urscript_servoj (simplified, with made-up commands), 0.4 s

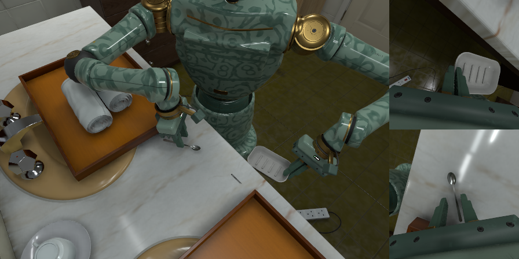R joints 104 30 -73 112 -127 113 -45, 509 -60 830, 1 21 -98, 100 -3 0, 28. L joints 69 78 -54 127 -113 71 6, 503 269 762, 27 -42 -86, -36 -88 32, 3. Torso joints 118. Camera 886 72 1437, -56 -14 -82, -25 97 1
right: servoj([1.8093, 0.5225, -1.2776, 1.9468, -2.2188, 1.9769, -0.7827])
right: rq_move(190)
left: servoj([1.2009, 1.3668, -0.9414, 2.2085, -1.9654, 1.2433, 0.1047])
left: rq_move(247)
set_torso([0.118])

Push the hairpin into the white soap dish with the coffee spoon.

right: servoj([1.8078, 0.5254, -1.2783, 1.9465, -2.2188, 1.9753, -0.7850])
left: servoj([1.1897, 1.3637, -0.9463, 2.2024, -1.9680, 1.2288, 0.1037])
left: rq_move(255)
